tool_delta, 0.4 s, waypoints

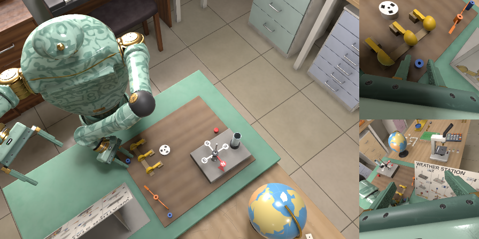R -401 764 262, 75 57 -33, -41 0 -91, 110. L -264 1172 405, 67 70 -26, -35 -1 -94, 37. Camera 1201, -3 89 45, 100 4 0

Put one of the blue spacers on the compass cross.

R500500501501500499500 L503501497500501501471
